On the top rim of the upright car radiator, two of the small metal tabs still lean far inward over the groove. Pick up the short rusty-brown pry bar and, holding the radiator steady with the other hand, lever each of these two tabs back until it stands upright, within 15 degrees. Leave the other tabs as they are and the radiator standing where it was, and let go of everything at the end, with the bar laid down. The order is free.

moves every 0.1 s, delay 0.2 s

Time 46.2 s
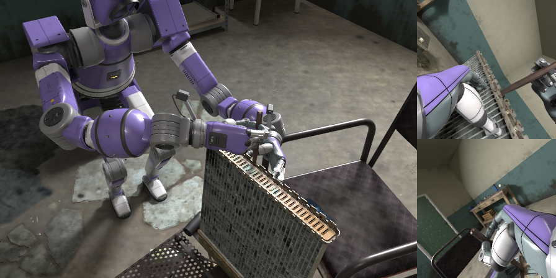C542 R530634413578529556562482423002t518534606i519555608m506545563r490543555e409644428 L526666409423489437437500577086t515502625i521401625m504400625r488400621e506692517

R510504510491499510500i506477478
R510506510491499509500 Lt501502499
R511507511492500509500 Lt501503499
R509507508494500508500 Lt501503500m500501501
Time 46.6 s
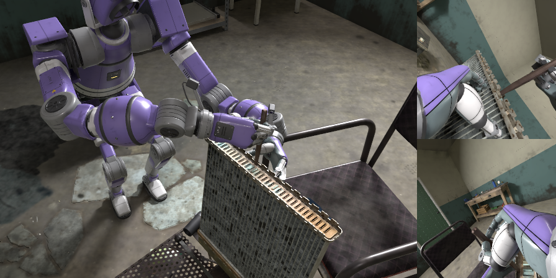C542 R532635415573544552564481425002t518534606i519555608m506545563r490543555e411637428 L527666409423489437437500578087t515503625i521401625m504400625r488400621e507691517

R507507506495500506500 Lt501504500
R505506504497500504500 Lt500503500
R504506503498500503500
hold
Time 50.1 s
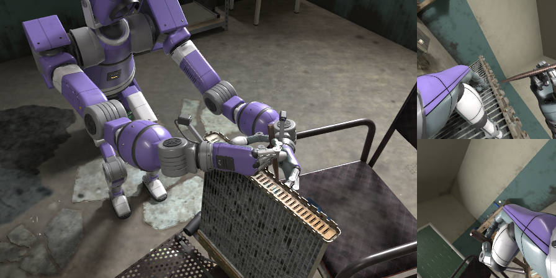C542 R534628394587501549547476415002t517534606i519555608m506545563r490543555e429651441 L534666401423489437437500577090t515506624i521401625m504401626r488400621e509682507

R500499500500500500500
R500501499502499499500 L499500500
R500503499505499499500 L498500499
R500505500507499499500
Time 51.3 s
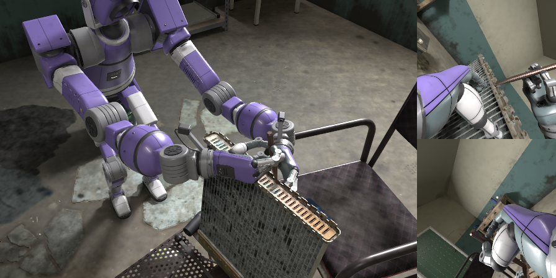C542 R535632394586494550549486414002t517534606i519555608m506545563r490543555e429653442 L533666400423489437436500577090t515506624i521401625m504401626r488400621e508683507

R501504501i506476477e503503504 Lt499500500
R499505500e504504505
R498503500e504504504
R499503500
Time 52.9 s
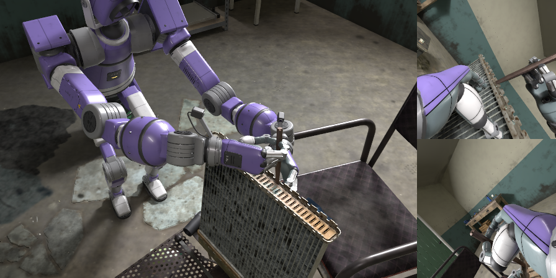C542 R539634398588515545548482414001t517534606i519555608m506545563r490543555e428651441 L533667400424489436436499577090t515506624i521401625m504401626r488400621e508683507

R506505509493499505500e500495499 Lm500500499
R504505510493498502500e498500499
R503506511493498500500e497505498
R503507511493498499500 Lt500498500m500500501
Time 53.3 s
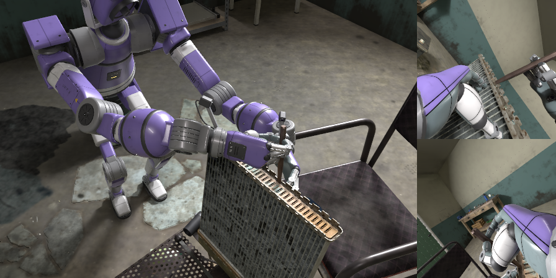C542 R541634400586529541548477416002t517534605i519555608m506545563r490543555e426647438 L534667401424489436436499577091t515506624i521401625m504400625r488400621e509683507

R502507511493497499500
hold
Lt500498501
hold
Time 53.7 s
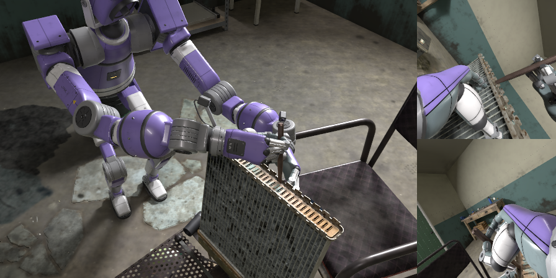C542 R541635402586531541550468419002t517534605i519555608m506545563r490543555e425649438 L534667401424489436436499577091t515507624i521401625m504400624r488400621e509683508

Lt500497501m500500501
R504506504
hold
Lm500500502
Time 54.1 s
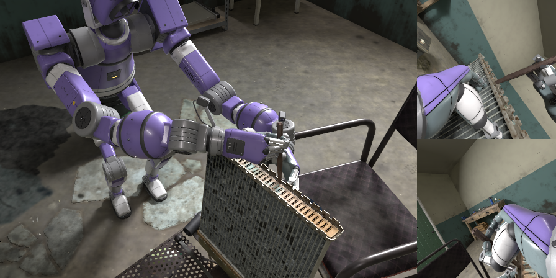C542 R540635403586531541550467420002t517534605i519555608m506545563r490543555e425650437 L534667401424489436436499577091t515506624i521401625m504401625r488400621e508683508

Lt500497501
hold
hold
hold
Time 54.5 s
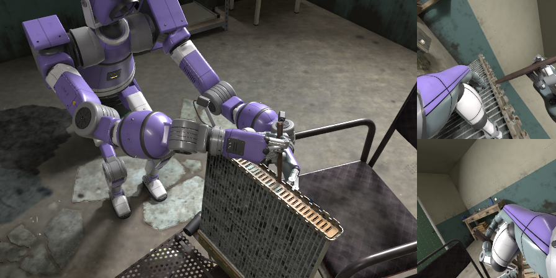C542 R540635403586531541550467420002t516534605i519555608m506545563r490543555e425650438 L534667401424489436435499576090t515506624i521401625m504401626r488400621e508683508

hold
R507505501502501503500 Lm500499500
R509504499504502506500
R510504499504502506500e508484503
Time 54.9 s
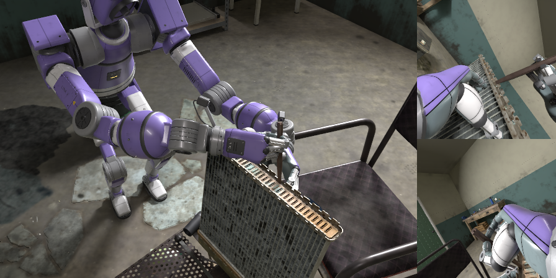C542 R540635403586531541550467420002t516534605i519555608m506545563r490543555e425650438 L534667401425489435435499576090t515506625i521401625m504401626r488400621e508683508

R508505499503502505500t501514494i506476476e506486503 Lt500497500
R505505501501501502500e502495501
R502506504497499499500
R500507506495498498500
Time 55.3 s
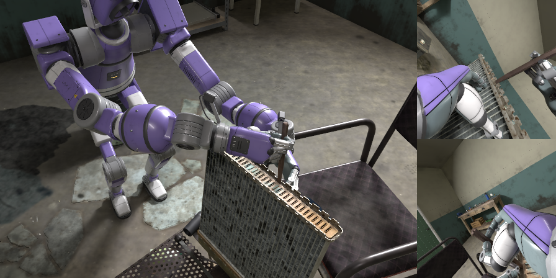C542 R543635402585535540550475417001t517534605i519555608m506545563r490543555e427644438 L534667401424489436435499576090t515506625i521401625m504400625r488400621e508683508

R499508507494497498500
R500507505496498498500
Lt501497501
hold
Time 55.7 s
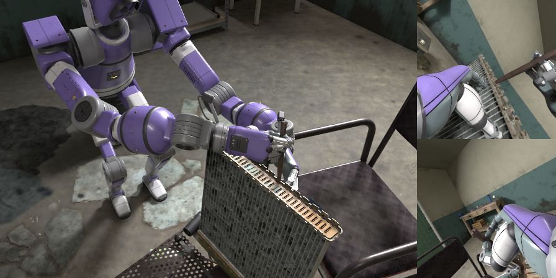C542 R542636404585535540551468420002t517534606i519555608m506545563r490543555e425647437 L533667401424489436435499576090t515506624i521401625m504400625r488400621e508683508

hold
hold
R500504498503500499500
R499503495507500497500 Lt501498500
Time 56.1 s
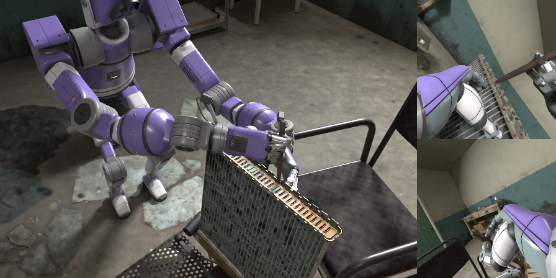C542 R542636404585534540551467421002t517534606i519555608m506545563r490543555e425647437 L533667401424489436435499576090t515505625i521401625m504400625r488400621e508683508

R498502493509501496500
R498502492509501495500
R496501490510502495500 Lt500500501m501501499
R496500489512502495500i506476475
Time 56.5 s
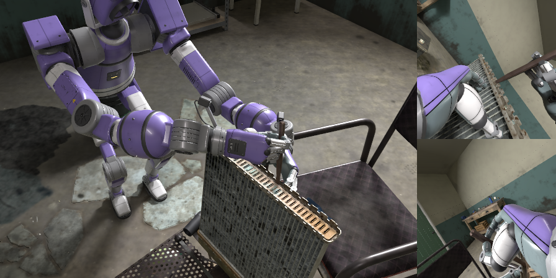C542 R541635402587527542549472417002t516534606i519555608m506545563r490543555e425649437 L533667400424489436436499577089t515504624i521401625m504400626r488400621e508683507

R497500490510501496500 Lt500501500
R500501495505500499500 Lm499500500
R504501500499500504500
R507502505495500508500 Lt500501499
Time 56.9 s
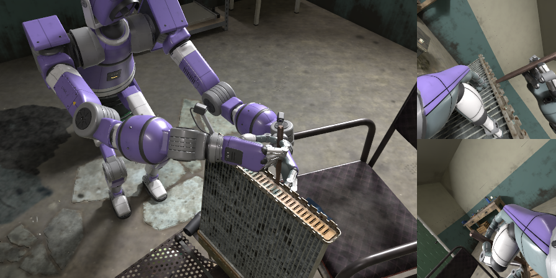C542 R540634399589516544546480414002t516534606i519555608m506545563r490543555e425650438 L533667400424489436436499577088t515504625i521401625m505401625r488400621e508683507

R509503507492500509500e502483500 Lt500501499
R509504508490500509500 Lt500501499
R509504508491500509500 Lt500501500
R510506509492500510500e507483504
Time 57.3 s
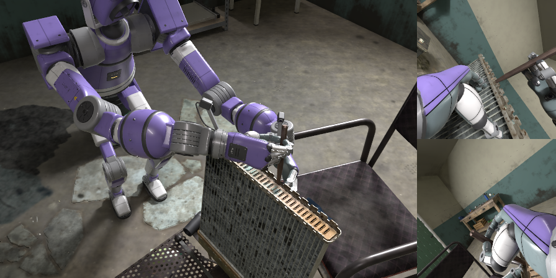C542 R542635400587526543548479415002t516534605i519555608m506545563r490543555e426645438 L533667400424489436436499577089t515505624i521401625m504401625r488400621e508683507

R509506508494500508500e506485505
R507506506495500506500e506490505
R505505504497500504500e505494503 Lt500502500m501500501
R504505503498500503500e504496502
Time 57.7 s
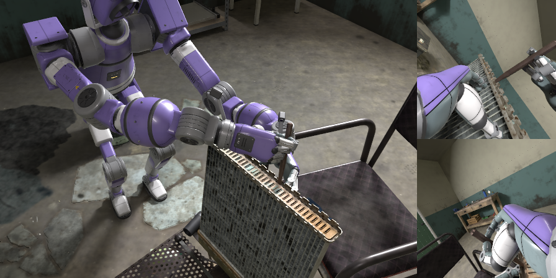C542 R545636403582543538551476418002t516534605i519555608m506545563r490543555e429637439 L533666400424489437436499577089t515505624i521401625m503400625r488400621e508683507

Re503498502
hold
hold
hold
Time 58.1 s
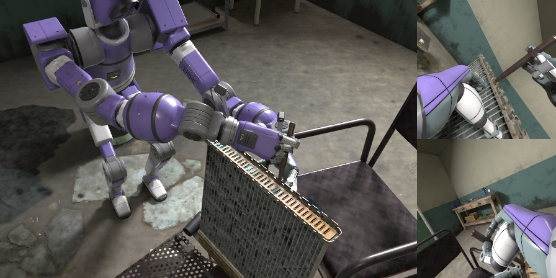C542 R546637404581546537552475418002t516534606i519555608m506545563r490543555e429635440 L533667400424489436436499577091t515507624i521401625m504401626r488400621e508683507

R498501498504500496500t502514494
R495498495507500492500
R494494494507500492500 Lm500500499
R495490495505500493500 Lt500499499
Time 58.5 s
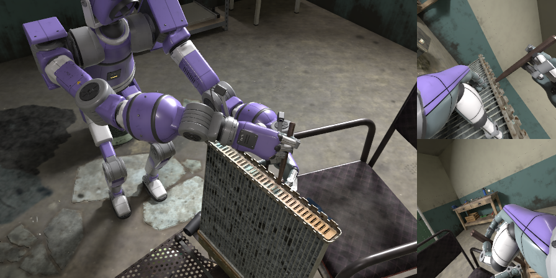C542 R546637404581544538551476418002t516534606i519555608m506545563r490543555e429636439 L533667400424489436436499577091t515507624i521401625m504401626r488400621e508683507

R497485499503499494500i507476473 L501500501
R497484501502499495500 L503500503t500499500
R497483502500499495500 L504501504
R497484502499499495500t501516493i507477476 L505501504
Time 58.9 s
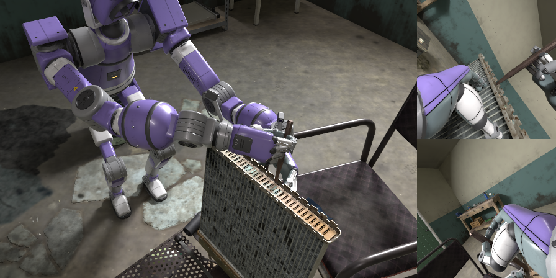C542 R544632402585531542549477416002t518533607i519554607m506545563r490543555e426639437 L533667400424489436436499577090t515506624i521401625m504401625r488400621e508683507

R498490502
hold
Rt499518490
hold
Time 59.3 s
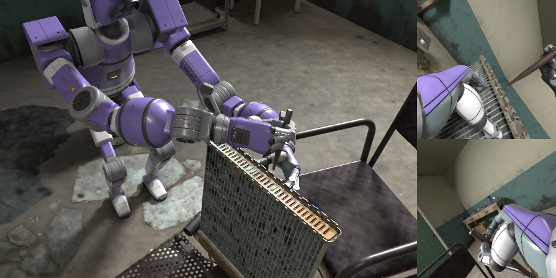C542 R543626403587527542549474417003t519532608i519553607m506545563r490543555e425639437 L534667401424489436436499577090t515506624i521401625m504401625r488400621e509683508

hold
hold
R501500501
R501501502
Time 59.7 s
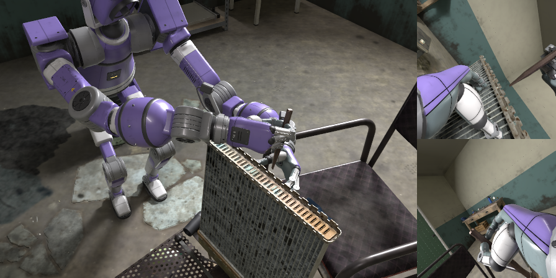C542 R543626403587527542549474417003t519532608i519553607m506545563r490543555e425639437 L534667401424489436436499577090t515506624i521401625m504401625r488400621e509683508

hold
hold
hold
R495498499499504498500e486493489 L504500503
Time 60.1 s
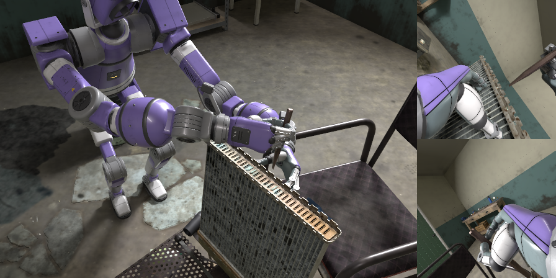C542 R543627403586527542549474417003t519532608i519553607m506545563r490543555e425639437 L534667401424489436436499577090t515506624i521401625m504401625r488400621e509683508

R492498500499507497500e476489484 L507501506
R491501503500506497500e481503488 L507501506
R493499503501505497500e491520496 L506501505
R493499498501505497500t499519489i506478478e495527500 L505501504
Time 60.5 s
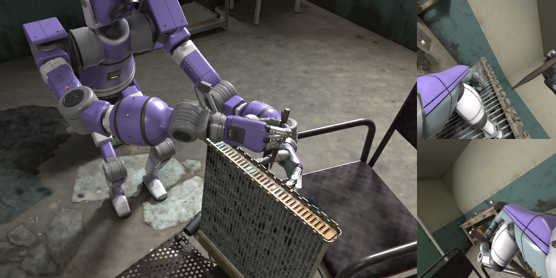C542 R541626403590525536543471414003t519532608i519553607m506545563r490543555e420637433 L536667403424489436436499577090t515506624i521401625m504401625r488400622e509683508

R492498497500506497500e496523500 L505501504
R493499500499505497500e498522502 L505501505
R493498500499505496500e499524504 L506500506
R488498500498506492500e499536508 L506499517
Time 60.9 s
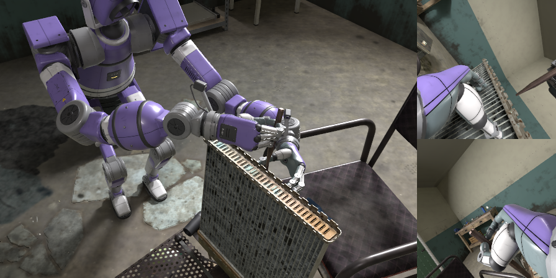C542 R537625403594520528533470411003t519532608i519553607m506545563r490543555e417648432 L539667405424489436436499577090t515506624i521401625m504401625r488400621e511683510

R481497498497507487500 L507498530
R476497496495504484500t498519488 L504496539
R474496496494498483500 L498495541
R476496497494491486500 L495495537
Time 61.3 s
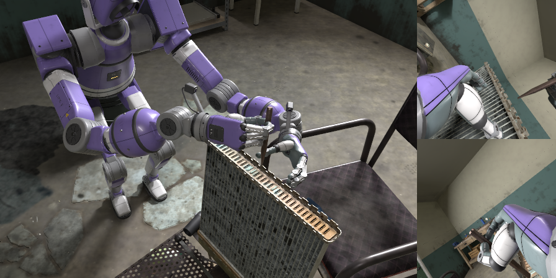C542 R532624402598508520522463410003t519532608i519553607m506545563r490543555e416661435 L542667414424489436436499576090t515506624i521401625m504401625r488400622e512686515

R478495497495485490500 L496495530
R479495495497483494500 L498496521499501500500
R479496492498482499500 L499498514
R481495491500482503500 L499499508
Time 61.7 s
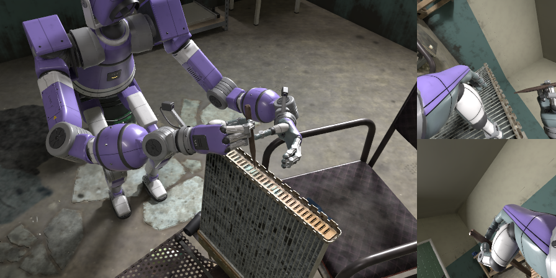C542 R522622401594493534527452417003t518532608i519553607m506545563r490543555e406662431 L540665429424489436435499576090t515506624i521401625m504401625r488400622e512693529

R482494492501482506500i506478480
R485495494502483509500
R486496495503485512500e504458502
R486498497504486513500e507463504
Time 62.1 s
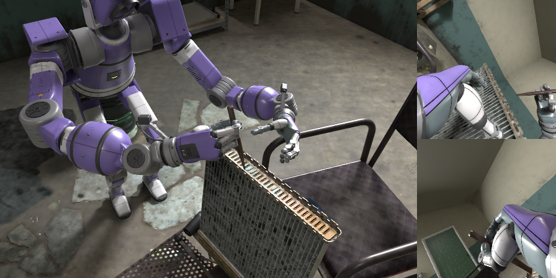C542 R513620400581496558550454427003t518532608i519553607m506545563r490543555e398639424 L540664432424489436436500577090t515506624i521401625m504401625r488400622e512694532

R486501498503488514500e509472505
R484516501499491514500e500482502
R481531505494494513500
R479543507490497513500
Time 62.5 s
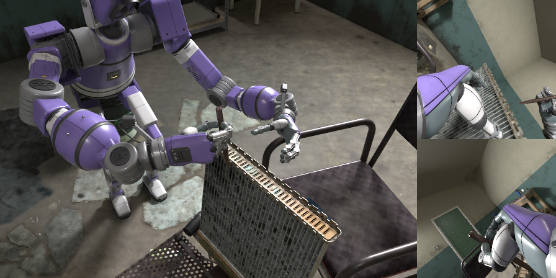C542 R507621399568508573571469437003t517532608i519553607m506545563r490543555e401624426 L540664432424489436436500577090t515506624i521401625m504401625r488400622e512694532

R478546508488499512500
R479546508488500510500
R480546508488500510500
R480546509488500510500
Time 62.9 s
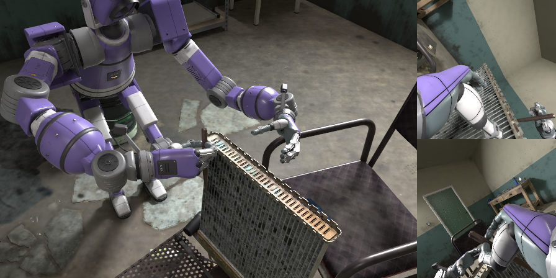C542 R497640402562530572578474443003t517532608i519554607m506545563r490543555e392622424 L540664432424489436436500577090t515506624i521401625m504401625r488400622e512694532

R479547509488500510500
R480547509488500511500
R480547509488500511500t501519487
R481547508488499511500e491497501
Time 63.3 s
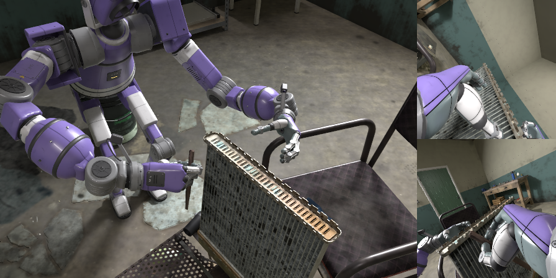C542 R488661405557551565582476447003t517532608i519554607m506545563r490543555e383622423 L540664432424489436436500577090t515506624i521401625m504401625r488400622e512694532

R481549507488499511500e495500500
R484548505488500510500e498501500
R484550503488500510500e503501500
R486549502488500511500e508504499
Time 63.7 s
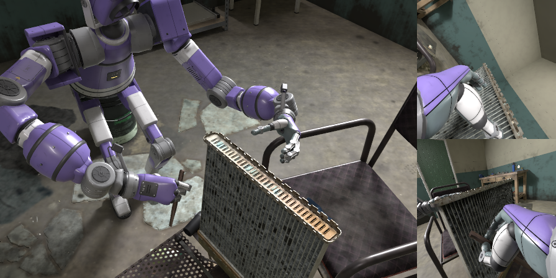C542 R480683408547570554585481451002t517533607i519554608m506545563r490543555e378622423 L540664432424489436436500577090t515506624i521401625m504401625r488400622e512694532

R488549500488500511500e509507499
R489550498487500511500e513509499
R490552497487500511500e515513499
R492551495487501511500e516517499
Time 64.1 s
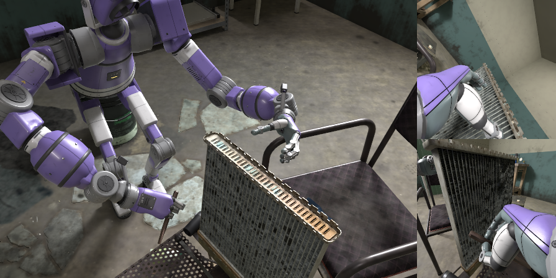C542 R473708408533586538588486455002t517533607i519554608m506545563r490543555e382626422 L540664432424489436436500577090t515506624i521401625m504401625r488400622e512694532

R493552494487501512500e516521500
R493552493487500511500e515525501
R494552492487500511500
R494551492487500511500
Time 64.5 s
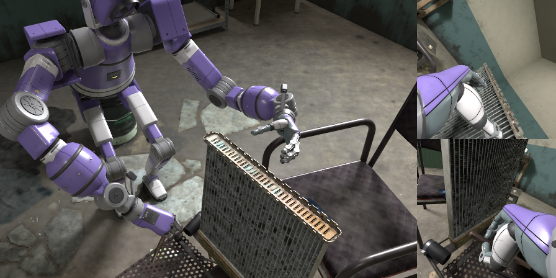C542 R469732405518596521590493456002t517533607i519554608m506545563r490543555e389635422 L540664432424489436436500577090t515506624i521401625m504401625r488400622e512694532

R495550493487500510500e507541505
R495546495490501508500e503543507
R496542496493501506500e502541509
R498532497495500503500e502533509 L500500500
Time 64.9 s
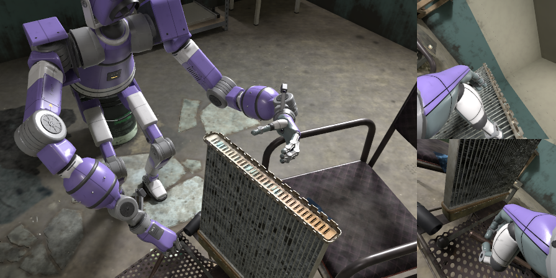C542 R466751402504600506590499457002t517533607i519554608m506545563r490543555e393647424 L540664432424489436436500577090t515506624i521401625m504401625r488400622e512694532

R499528499e502529509
R500520499
R500515500
R501509499
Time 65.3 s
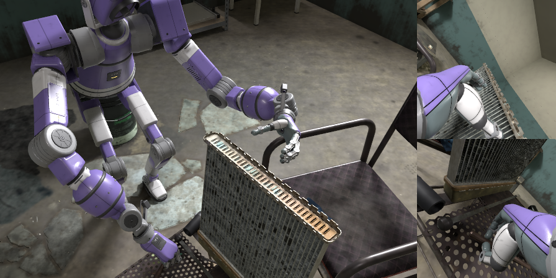C542 R465765401500600500590501457002t517533607i519554608m506545563r490543555e395662428 L540664431424489436436500577090t515506624i521401625m504401625r488400622e512694532

R501507499
R500504500
hold
hold
